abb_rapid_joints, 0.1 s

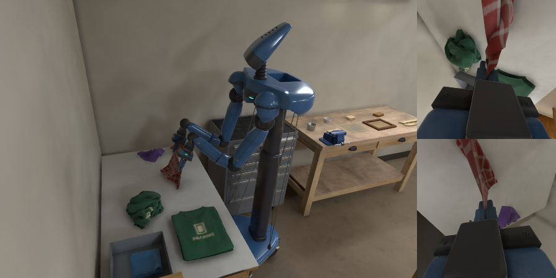R joints 7 7 118 3 -105 -95, 516 -256 190, 35 0 -94, 94 0 35, 6. L joints -40 18 100 -28 -104 -71, 516 -19 190, 43 24 -87, -89 23 -39, 6. Torso joints 759. Base. Camera 733 1431 1206, -24 -85 -48, -97 25 3
T_ROB_R: MoveAbsJ [6.5,6.6,118.5,2.5,-104.6,-95.4], vmax, fine, tool0;
T_ROB_R: g_MoveTo 6.1;
T_ROB_L: MoveAbsJ [-40.2,17.8,100.0,-28.4,-104.3,-70.6], vmax, fine, tool0;
T_ROB_L: g_MoveTo 6.4;
Set_torso [758.6];
Set_base [0.0,0.0,0.0];

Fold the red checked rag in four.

T_ROB_R: MoveAbsJ [6.9,2.6,120.4,2.3,-104.0,-95.9], vmax, fine, tool0;
T_ROB_R: g_MoveTo 5.4;
T_ROB_L: MoveAbsJ [-42.1,15.0,101.4,-27.9,-105.3,-68.8], vmax, fine, tool0;
T_ROB_L: g_MoveTo 5.7;
Set_base [-0.1,0.0,0.0];
